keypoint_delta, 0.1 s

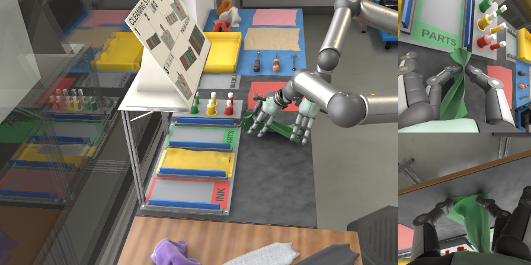R 333 1074 1477, -27 96 -6, -30 -15 -94, 44, tips 0 -31 144, 23 102 129, 0 30 147, -23 103 129. L 156 986 1489, -54 70 47, 13 -49 86, 2, tips 0 9 144, 23 -89 139, 0 -11 145, -23 -89 139. Base. Camera 1097, -4 58 81, 100 7 0

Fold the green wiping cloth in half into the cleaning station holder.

R496504495516502519488498498t500487500i500500500m500502500r500500500 L500500500499502496501498504t500498499i500500500m500503499r500500500 B500500500
